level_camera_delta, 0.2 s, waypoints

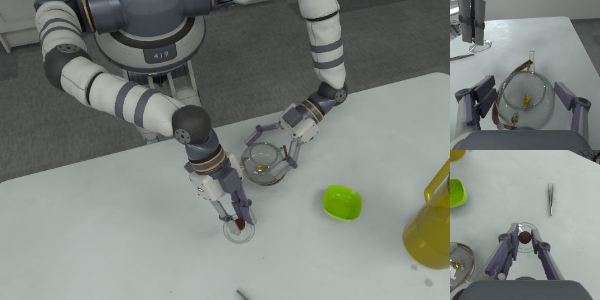R 31 644 316, 37 87 -33, -66 0 -75, 24. L 90 688 505, -73 49 -48, -51 9 86, 105. Camera 744, 0 79 61, 100 0 0

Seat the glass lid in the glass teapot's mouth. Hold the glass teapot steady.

R503492511501500500496 L500500500500500500498
